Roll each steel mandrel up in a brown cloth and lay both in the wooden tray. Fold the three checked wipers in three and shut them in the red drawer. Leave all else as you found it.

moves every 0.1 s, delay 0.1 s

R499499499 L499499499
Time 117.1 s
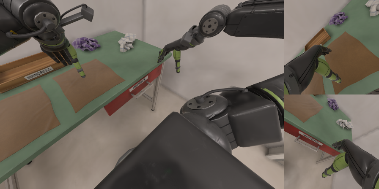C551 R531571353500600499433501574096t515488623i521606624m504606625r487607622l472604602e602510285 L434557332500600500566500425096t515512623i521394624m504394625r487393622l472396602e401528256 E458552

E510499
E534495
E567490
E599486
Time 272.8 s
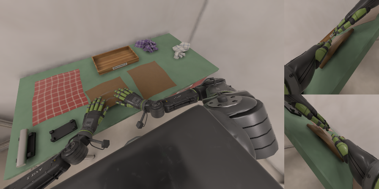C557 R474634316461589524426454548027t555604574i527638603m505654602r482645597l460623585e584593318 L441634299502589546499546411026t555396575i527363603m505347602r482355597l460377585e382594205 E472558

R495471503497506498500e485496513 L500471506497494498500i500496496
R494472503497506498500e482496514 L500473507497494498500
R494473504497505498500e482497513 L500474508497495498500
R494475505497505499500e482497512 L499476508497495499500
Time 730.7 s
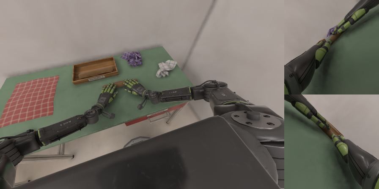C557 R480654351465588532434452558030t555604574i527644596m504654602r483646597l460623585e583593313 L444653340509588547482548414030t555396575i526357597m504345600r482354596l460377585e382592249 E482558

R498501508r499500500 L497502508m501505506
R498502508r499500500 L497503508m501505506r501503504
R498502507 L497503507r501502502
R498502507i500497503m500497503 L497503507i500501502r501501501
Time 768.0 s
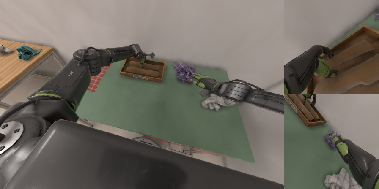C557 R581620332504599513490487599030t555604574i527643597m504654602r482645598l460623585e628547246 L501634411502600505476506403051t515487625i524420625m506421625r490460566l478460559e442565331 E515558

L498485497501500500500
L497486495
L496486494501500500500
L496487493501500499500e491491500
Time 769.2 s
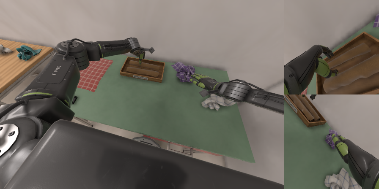C557 R581620332504599513490487599030t555604574i527643597m504654602r482645598l460623585e628547246 L498622407502600509476509403052t515487625i524420625m506420625r490460566l478460559e432558331 E515558

hold
hold
hold
hold
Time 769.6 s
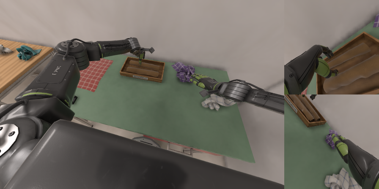C557 R581620332504599513490487599030t555604574i527643597m504654602r482645598l460623585e628547246 L498622407502600509476509403052t515487625i524420625m506420625r490460566l478460559e432558331 E515558

hold
hold
hold
hold
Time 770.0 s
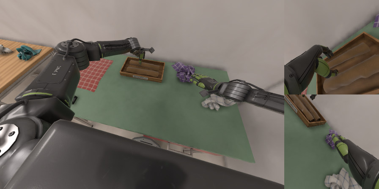C557 R581620332504599513490487599030t555604574i527643597m504654602r482645598l460623585e628547246 L498622407502600509476509403052t515487625i524420625m506420625r490460566l478460559e432558331 E515558

hold
hold
hold
hold
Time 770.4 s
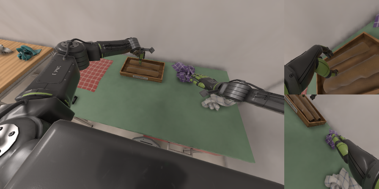C557 R581620332504599513490487599030t555604574i527643597m504654602r482645598l460623585e628547246 L498622407502600509476509403052t515487625i524420625m506420625r490460566l478460559e432558331 E515558

E496500
E477499
E446496
E412494
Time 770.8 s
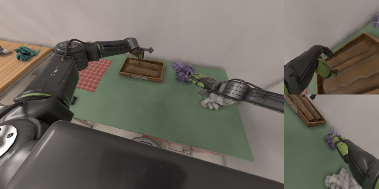C557 R579620334504599513488487598030t555604574i527643597m504654602r482645598l460623585e627547250 L494622407502600509479509403052t515487625i524420625m506420625r490460566l478460559e430558329 E513558

E387492
E376492
E384492
E407494
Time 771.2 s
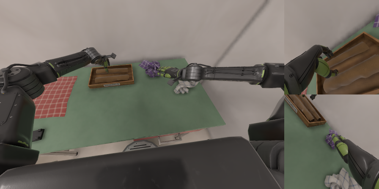C556 R530621358498599513448487584030t555604574i527643597m504654602r482645598l460623585e610548302 L423623389498600509521509403052t515487625i524420625m506420625r490460566l478460559e397558292 E489556

E443496
hold
hold
hold
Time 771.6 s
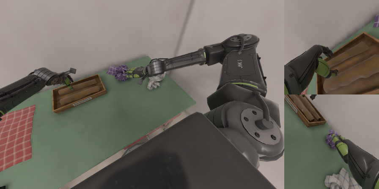C554 R491621362494599512425487564030t555604574i527643597m504654602r482645598l460623585e584548332 L379623359496600508550509414052t515487625i524420625m506420625r490460566l478460559e384559258 E471555

hold
hold
hold
R498496495500501500500 L502496487500502500500
R496494491499502500500 L503493476500503500500
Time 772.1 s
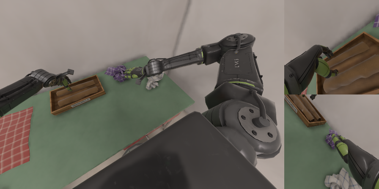C554 R488621362494599512423487563030t555604574i527643597m504654602r482645598l460623585e582548334 L377623356496600508551509414052t515487625i524420625m506420625r490460566l478460559e384559256 E470555

R494493488499502500500 L503491470500504500500
R493494487499502499500 L505492467500505500500
R493495487498502499500 L507493465499506500500e485492470
R493495487498503500500 L509493465499507500500e487491470
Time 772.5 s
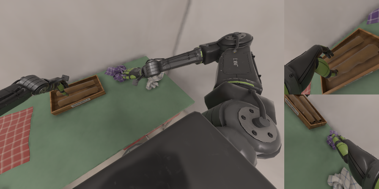C554 R486619358494599511425489565030t555604574i527643597m504654602r482645598l460623585e580548335 L378620345495600508546509412052t515487625i524420625m506420625r490460566l478460559e377557245 E470555

R494495486498503500500 L512494464499507500500e489494470
R494494486499503500500 L514494464499507500500e490495468
R495497487499503499500 L516498463499508500500e492497469
R496496487499503500500 L518498464498509500500e494496471
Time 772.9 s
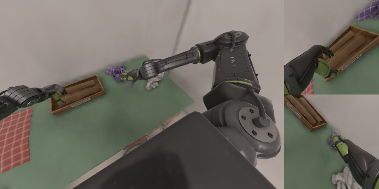C554 R483617353495600508428491569030t555604574i527643597m504654602r482645598l460623585e577547337 L383618330496600508537509407052t515487625i524420625m506420625r490460566l478460559e371554231 E470555

R496495487499503500500 L520499465497510499500e496496474
R497496487500503500500 L522500467497511498500
R497496488500503500500 L523500469497511498500
R497497488500502500500 L524500471497511499500
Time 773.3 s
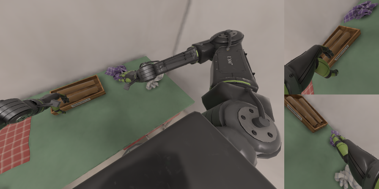C554 R481616347496600508432491573030t555604574i527643597m504654602r482645598l460623585e574547338 L392618313498600505521506402052t515487625i524420625m506420625r490460566l478460559e369552218 E470555

R498497489500502500500 L524501474497510499500
R499497490500502500500 L524501476497509499500
R500497491500502500500 L522501479498509499500
R500498493500502500500 L520501482498507499500
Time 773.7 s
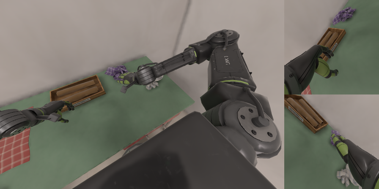C554 R480615343496600508434491575030t555604574i527643597m504654602r482645598l460623585e571547339 L403618302499600502506502400052t515487625i524420625m506420625r490460566l478460559e369552211 E470555

R500499495 L512501489499504499500
hold
hold
L501499500
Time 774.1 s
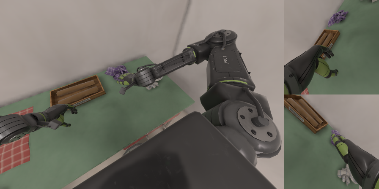C554 R480614341496600508436491576030t555604574i527643597m504654602r482645598l460623585e570547340 L406619298500600501500501400052t515487625i524420625m506420625r490460566l478460559e369553208 E470555

Li500499500
Lt500503500i500496501m500498500r500500501
Lt500510501i499489502m499492501r500502511l501502506
Lt500519500i498480500m499483501r498488541l501500526
Lt501520499i497481498m498479500r497461553l497477545
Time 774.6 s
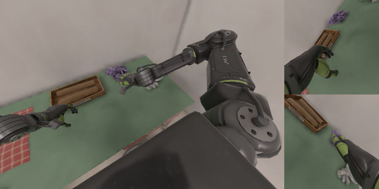C554 R480614341496600508436491576030t555604574i527643597m504654602r482645598l460623585e570547340 L407619298500600500501500400060t515491625i524414626m506417626r490461570l479461561e369553208 E470555

Lt501515498i498490498m498483499r497436538l492441537
Lt500507498i499495498r499446513l493439514
Lr501476501l496464497
Lr501490498l500488496
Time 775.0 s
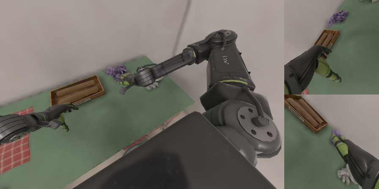C554 R480614341496600508436491576030t555604574i527643597m504654602r482645598l460623585e570547340 L407619298500600500501500400096t515510624i521397625m504396626r487411624l473421610e369553209 E470555

Li500499500r500496499
Rt509494503i499497504m500498502 Ll501497498
Rt523471518i497488512m500489510r501495505l501499501 Ll500497498
Rt516441537i496473522m500473519r503487512l504495506
